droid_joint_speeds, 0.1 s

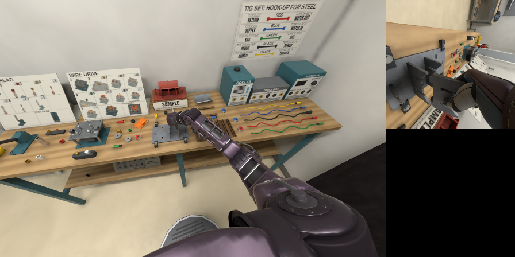R joints 35 23 -34 89 37 -52 -76, 627 -94 124, 79 -21 -57, 11 97 -21, 1, tips 12 31 104, 20 45 106, 6 45 105, -8 36 47, -18 35 42. Torso joints 781. Base. Head -19 50. Camera 125 -28 638, 61 -21 -77, -33 -94 0

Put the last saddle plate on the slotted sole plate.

[0.23, -0.56, -0.25, -0.47, -0.48, -0.01, 0.17, 1.00, 0.000, 0.000, 0.000, 0.000, 0.000, 0.000, 0.000, 0.000, 0.000, 0.000, 0.000, 0.000, 0.000, 0.000, 0.000, 0.000, 0.000, 0.000, 0.00, 0.00, 0.00]
